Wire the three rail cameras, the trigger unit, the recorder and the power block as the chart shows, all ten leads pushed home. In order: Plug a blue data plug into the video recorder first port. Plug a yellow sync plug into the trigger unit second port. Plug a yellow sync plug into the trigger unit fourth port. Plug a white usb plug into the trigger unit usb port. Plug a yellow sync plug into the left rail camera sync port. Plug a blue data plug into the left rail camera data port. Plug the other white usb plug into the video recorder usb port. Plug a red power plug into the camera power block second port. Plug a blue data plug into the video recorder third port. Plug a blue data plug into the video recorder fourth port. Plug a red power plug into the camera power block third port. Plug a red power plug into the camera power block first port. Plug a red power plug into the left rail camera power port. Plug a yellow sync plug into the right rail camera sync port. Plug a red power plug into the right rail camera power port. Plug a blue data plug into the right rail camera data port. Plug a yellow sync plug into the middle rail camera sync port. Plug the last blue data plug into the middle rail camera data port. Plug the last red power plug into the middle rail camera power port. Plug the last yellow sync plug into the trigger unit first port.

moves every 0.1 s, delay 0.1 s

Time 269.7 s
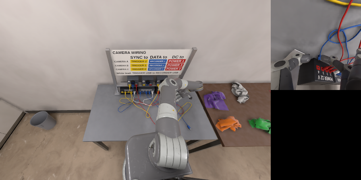C552 R607736418463589525430491429030t500472658i530625657m500525660r470625657e550632364

R476501509
R483501506
R491500503
hold
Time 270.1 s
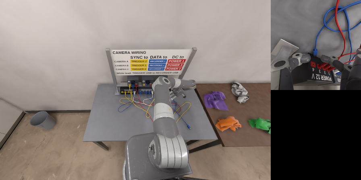C552 R597737422463589525430491429030t500472658i530625657m500525660r470625657e543631365

hold
hold
hold
R500506500t500505500m500496500
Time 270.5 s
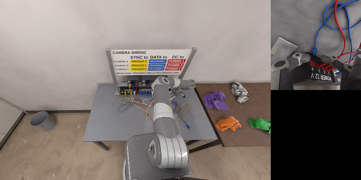C552 R597737422463589525430491429030t500472658i530625657m500525660r470625657e544631365

R500511501500500499500m500495500
R500513501t500505500m500495500
R500512501t500501500m500499500e499511498
R500511499t500503498i500497503m500493497r500497503
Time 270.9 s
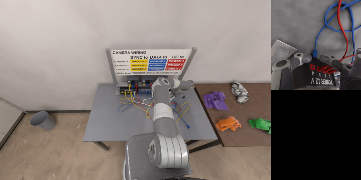C552 R598741422463590525430491429021t500477658i530625657m500520660r470625656e545636364

R500510499t500501500i500499500m500499500r500499501
R500506500t500504498i500498502m500492497r500498502
Rt500510495i500496504m500484492r500495504
Rt500501500i500504496m500502501r500500499
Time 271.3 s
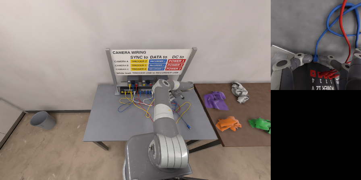C552 R598744422463590524430491429014t500479657i530622659m500516658r470624657e545637364

R499500501501500499500m500506503r500501499
Rt500498501m500507503r500503497
Rt500504501i500501499m500498502r500501499
R500501499t500505501r500499501
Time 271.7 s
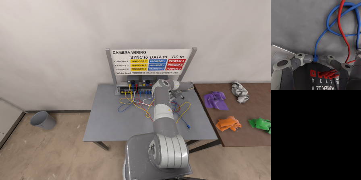C552 R597744422463590525430491429017t500479658i530626656m500519660r470626656e545637364

Rt500506500m500495500
R500501500t500501500m500499499
Rt500503498i500497503m500494497r500496503
Ri500495504r500495505
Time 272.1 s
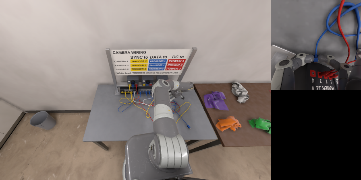C552 R598744422463590525430491429010t500483658i530625657m500516661r470625657e545637364

Ri500494505r500494505
Ri500495504r500495505
Rr500497502
hold
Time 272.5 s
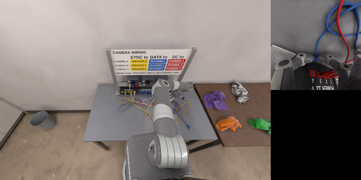C552 R598744422463590525430491429009t500483658i530621660m500515660r470618663e545637364

hold
Rt500504498i500496503m500493497r500503498
Ri500495504
Rt500505497m500492496r500503498
Ri500494504m500491496r500501499
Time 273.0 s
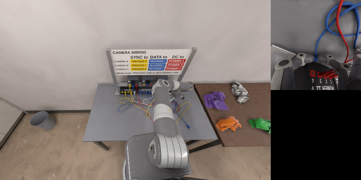C552 R598744422463590524430490429009t500483658i530620661m500515660r470618663e545637364

hold
Rt500506497i500493505m500490495r500499501
Rt500507496i500495504m500489494r500497502
hold
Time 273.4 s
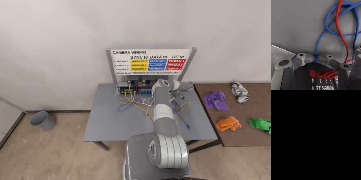C552 R598744422463590524430490429009t500483658i530619662m500515660r470619662e545637364

Rt500508495m500487493
Ri500494505r500495503
Rt500509495i500493505m500486492r500494504
Rm500485492r500493505
Rt500510494i500492506m500484491r500494504
hold
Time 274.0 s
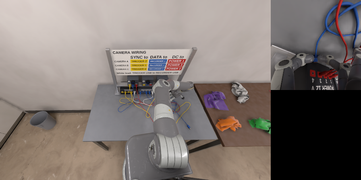C552 R598744422463590524430490429009t500483658i530618662m500515660r470613666e546637364

Rt500511493m500483490r500495503
Rt500511494i500509492r500512491
Rr500514490
Rr500513490
Rr500507494
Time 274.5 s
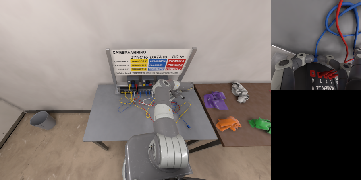C552 R598744422463590524430490429009t500483658i530624657m500515660r470622659e545637364

Ri500501499
hold
hold
hold
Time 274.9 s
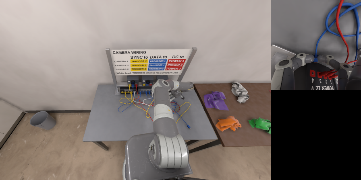C552 R598744422464590525430492429009t500483658i530626655m500515660r470626655e545637364

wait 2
R503493498
R508485495
R523482492
R538484489
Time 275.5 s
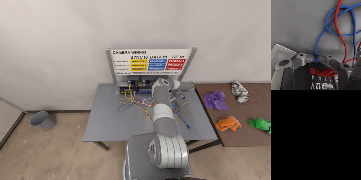C552 R600740420464590525430492429009t500483658i530626655m500515660r470626655e547634364

R548486487
R549484485500501500500e539497492
R536473480501504500500e520487497
R520461475501507500500e497473503
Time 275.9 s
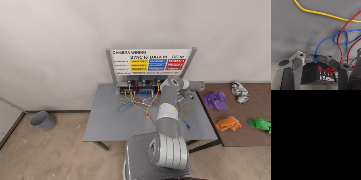C552 R620733414464590526429492430009t500483658i530626655m500515660r470626655e561630362

R502454473501509499500
R489453473500509499500
R479454475500511499500
R472457476500513499500
